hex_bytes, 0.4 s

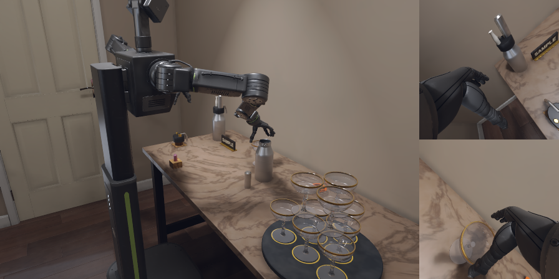R 241 538 1425, 6 100 4, 83 -7 55, 81, tips 13 -21 98, 17 97 101, 4 100 99, -11 101 96, -24 97 79. L -171 443 1808, 0 100 0, -87 0 -49, 81, tips 13 10 103, 18 -89 104, 3 -90 105, -11 -90 102, -24 -88 86. Base. Camera 675, -1 35 94, 100 2 0

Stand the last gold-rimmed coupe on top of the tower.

7FD7E09048038007E4000800800800800800800800800800800800800800800800800800800800800800000800800800800800800800800800800800800800800800800800800
